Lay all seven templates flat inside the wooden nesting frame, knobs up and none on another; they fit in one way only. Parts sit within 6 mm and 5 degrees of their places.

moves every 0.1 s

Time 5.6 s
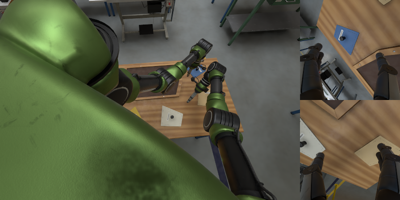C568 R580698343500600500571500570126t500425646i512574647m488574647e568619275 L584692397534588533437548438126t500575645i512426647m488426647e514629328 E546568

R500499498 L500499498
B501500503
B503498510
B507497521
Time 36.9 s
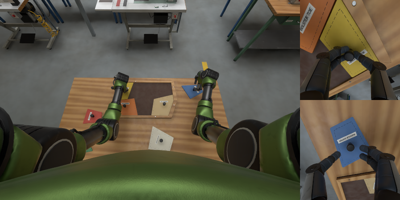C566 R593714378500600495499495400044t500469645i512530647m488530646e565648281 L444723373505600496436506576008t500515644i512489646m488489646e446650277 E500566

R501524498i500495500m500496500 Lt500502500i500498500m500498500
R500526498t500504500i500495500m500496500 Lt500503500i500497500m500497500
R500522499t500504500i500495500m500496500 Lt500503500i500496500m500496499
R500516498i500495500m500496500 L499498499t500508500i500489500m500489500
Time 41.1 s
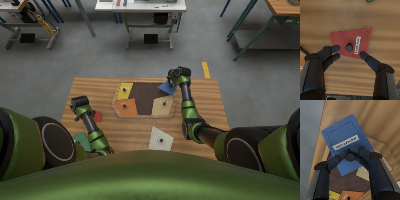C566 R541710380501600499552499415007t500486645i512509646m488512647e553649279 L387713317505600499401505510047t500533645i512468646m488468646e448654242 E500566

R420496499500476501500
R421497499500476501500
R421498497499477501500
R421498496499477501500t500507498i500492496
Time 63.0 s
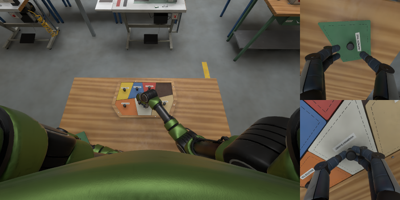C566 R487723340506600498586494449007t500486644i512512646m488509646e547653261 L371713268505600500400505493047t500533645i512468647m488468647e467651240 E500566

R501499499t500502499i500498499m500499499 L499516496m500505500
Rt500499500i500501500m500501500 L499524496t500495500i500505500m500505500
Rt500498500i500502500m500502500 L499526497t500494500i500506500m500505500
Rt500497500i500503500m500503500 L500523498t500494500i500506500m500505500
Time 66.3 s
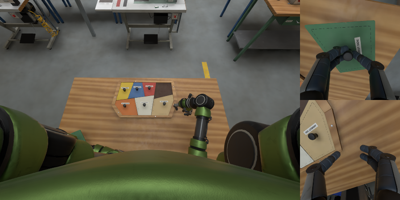C566 R554701320501600500591499460048t500467646i512532646m488532647e550652230 L371711267505600500400505493007t500512645i512488647m488486646e467651241 E500566

R500500500 L503499507500503500500
L508497516499506500500
L518495533499513500500
L527494547499518500500
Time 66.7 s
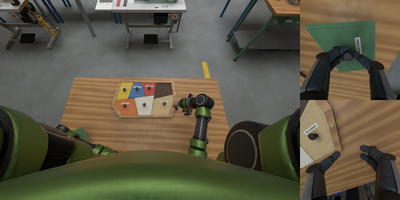C566 R554701321501600500591499460048t500467646i512532646m488532647e550652230 L374711274505600499400505502007t500512645i512488647m488486646e467651239 E500566

L536494560499524499500
L542495565499526499500
L547496567499528498500
L551497566500528499500
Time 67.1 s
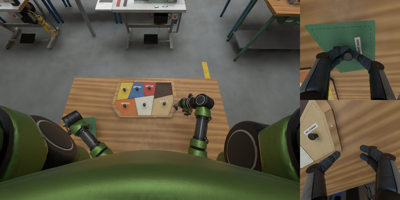C566 R554701321501600500591499460048t500467646i512532646m488532647e550652230 L388709296505600495405506532007t500512645i512488647m488486646e462651231 E500566

L556497563501528499500
L560498559502528500500
L563498555503529500500
L565499552504529500500
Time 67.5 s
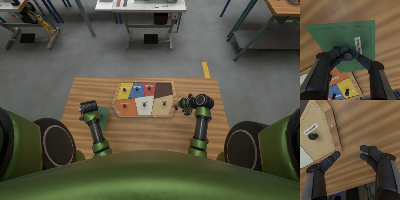C566 R554701321501600500591499460048t500467646i512532646m488532647e550652230 L407709316502600495421505561007t500512645i512488647m488486646e454652228 E500566

L568499549504528500500
L569500547504527499500
L571500545503526499500
L572500544503526499500
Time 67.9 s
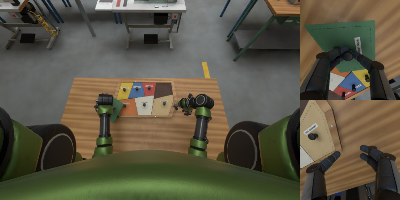C566 R554701321501600500591499460048t500467646i512532646m488532647e550652230 L430709332500600498444502583007t500512645i512488647m488486646e446653232 E500566

L573500542502525499500
L574499540502525499500
L575499539501524499500
L575499538501523499500
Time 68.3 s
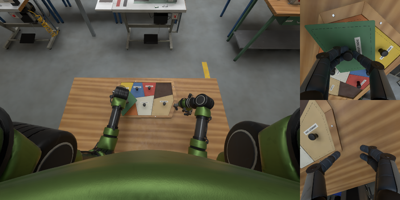C566 R554701320501600500591499460048t500467646i512532646m488532647e550652229 L455709346499600499469501595007t500512645i512488647m488486646e444654243 E500566

L576499537501522499500t500492497
L576499536501521499500
L576499535501520499500
L576499534500519499500
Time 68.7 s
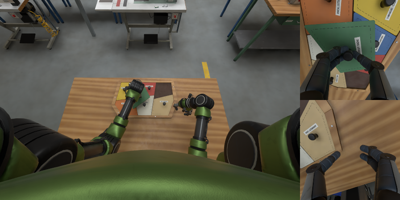C566 R554701320501600500591499460048t500467646i512532646m488532647e550652229 L480709358499600499493500600007t500512645i512488647m488487646e448654259 E500566

L577499533500519499500
L577499533499518499500
L578499532499517500500
L577500531498517500500
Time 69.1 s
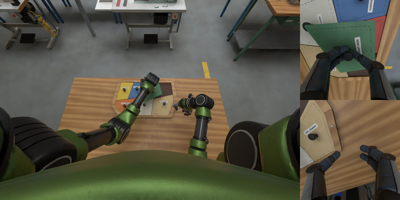C566 R554701320501600500591499460048t500467646i512532646m488532647e550652229 L506710370498600498514502599007t500512645i512488647m488487646e460649276 E500566

L573503529497516501500
L566507525496514501500
L546515517497509501500
L525522509
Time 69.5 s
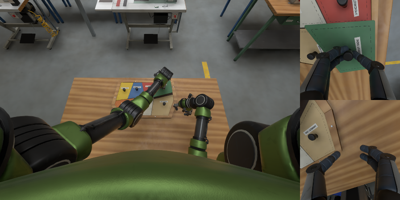C566 R554701320500600500591500460048t500467646i512532646m488532647e549652229 L526714377496600494528507596007t500512645i512488647m488487646e475636293 E500566

L508522502
L501516500
hold
hold
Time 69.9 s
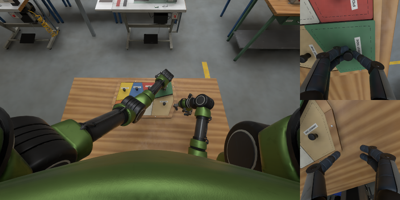C566 R554701320501600500591500460048t500467646i512532646m488532647e550652229 L528719378496600494529507595007t500512645i512488647m488487646e479632298 E500566

L499500499
hold
hold
L499499499500501500500
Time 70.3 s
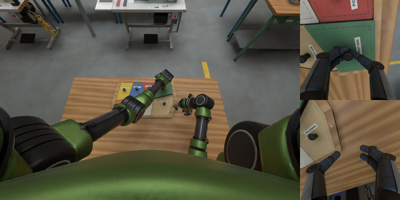C566 R554701320500600500591500460048t500467646i512532646m488532647e550652229 L527719378496600494529507596007t500512645i512488647m488487646e478632297 E500566

hold
L498501499
L498503498
L498506498
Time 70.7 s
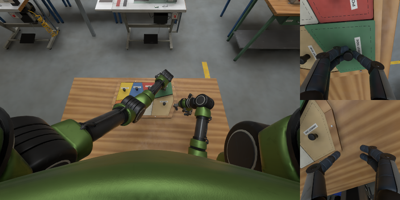C566 R554701320500600500591500460048t500467646i512532646m488532647e550652229 L527720378496600494530507595007t500512645i512488647m488487646e479632298 E500566

L498507498
L499506499
L499504499
L499503499
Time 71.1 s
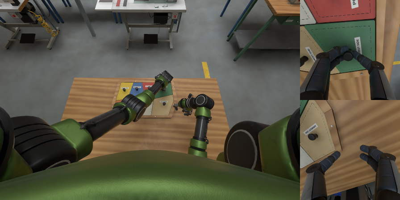C566 R554701320500600500591500460048t500467646i512532646m488532647e550652229 L527723378496600494530507595007t500512645i512488647m488487646e479631299 E500566

L499502499
L499501499
hold
hold
hold
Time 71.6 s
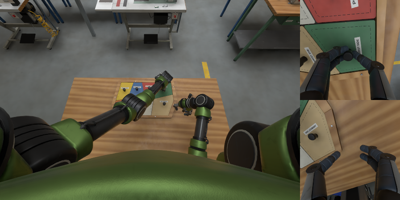C566 R554701320500600500591500460048t500467646i512532646m488532647e550652229 L527723378496600494530507595008t500512645i512488647m488486646e480631299 E500566

Lt500496499i500504499m500504499
L499499499t500501500i500501500m500501500
Lt500502500i500498500m500498500
Lt500503500i500497500m500497500
Lt500504500i500496500m500496500
Lt500509500i500491500m500492500
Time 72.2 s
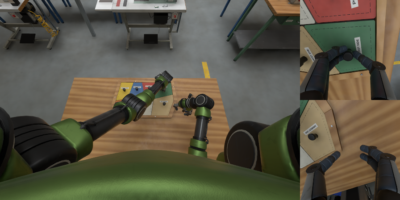C566 R554701320500600500591500460048t500467646i512532646m488532647e550652229 L527723378496600494530507595014t500515645i512484647m488483647e479631299 E500566

L499496499t500520500i500484499m500484500
L499493499t500523500i500484500
L499482499i500489500m500490500
L499472498t500505500i500495500m500496500
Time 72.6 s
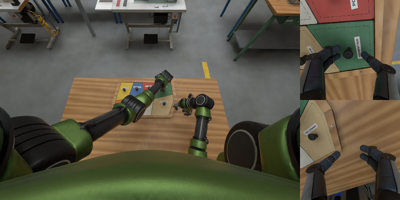C566 R554701320500600500591500460048t500467646i512532646m488532647e550652229 L527721378496600494530507595049t500536645i512470647m488469647e479632298 E500566

L499464490501500499500t500498500
L500462478502500499500
L499464463503500498500t500497500
L499466451503500498500
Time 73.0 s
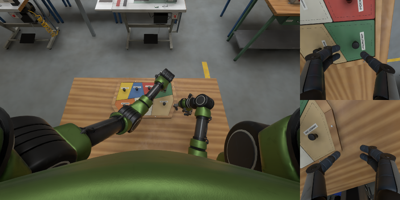C566 R554701320500600500591500460048t500467646i512532646m488532647e550652229 L527708371498600497530504595049t500534645i512468647m488468647e473640288 E500566

L498469441503500498500
L498471438
L498476444501500499500
L498481455500501499500
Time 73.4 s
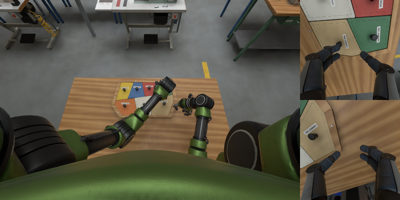C566 R554701320500600500591500460048t500467646i512532646m488532647e550652229 L527698352500600500530500595048t500533645i512468647m488468647e465649272 E500566

L499488470
L499493482
L499496491500500500500
hold
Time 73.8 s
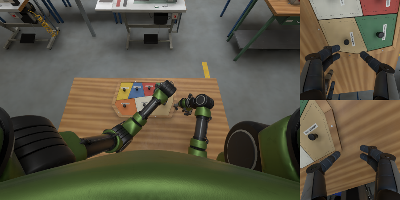C566 R554701320500600500591500460048t500467646i512532646m488532647e550652229 L527696346500600500530500595048t500533645i512468647m488468647e462651267 E500566

hold
hold
hold
hold
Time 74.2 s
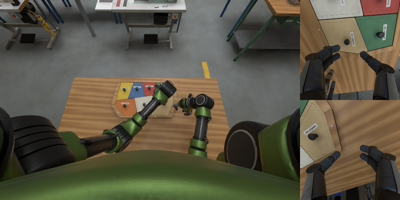C566 R554701320500600500591500460048t500467646i512532646m488532647e550652229 L527696346500600500530500595048t500533645i512468647m488468647e462651267 E500566

hold
hold
hold
hold
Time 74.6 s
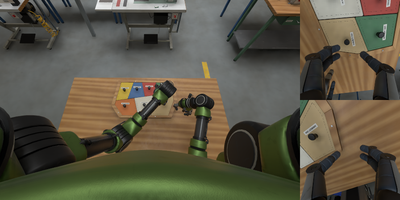C566 R554701320500600500591500460048t500467646i512532646m488532647e550652229 L527696346500600500530500595048t500533645i512468647m488468647e462651267 E500566

done
